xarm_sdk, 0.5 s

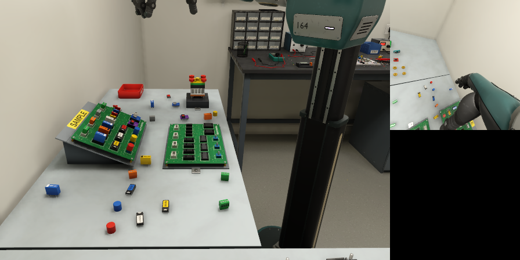R 493 -97 417, 0 0 -100, 100 0 0, 96, tips 15 -12 123, 21 106 124, 4 103 125, -13 105 122, -28 104 102. Base. Camera 876 420 456, -59 -68 -44, -76 65 1
arm.set_servo_cartesian([493.4, -97.4, 417.0, -179.9, -0.1, 89.9])
arm.set_gripper_position(850)
arm.move_thumb(14.9, -12.0, 123.1)
arm.move_index(20.6, 105.6, 124.2)
arm.move_middle(4.0, 102.6, 125.5)
arm.move_ring(-12.5, 105.4, 121.9)
arm.move_little(-28.2, 104.3, 102.2)
base.move(0.0, 0.0, 0.0)

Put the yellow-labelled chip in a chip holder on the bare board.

arm.set_servo_cartesian([493.3, -97.5, 417.1, -179.9, -0.1, 89.9])
arm.set_gripper_position(635)
arm.move_index(15.6, 105.6, 124.2)
arm.move_middle(6.5, 43.7, 74.9)
arm.move_ring(-9.9, 40.4, 66.6)
arm.move_little(-22.1, 39.6, 62.6)
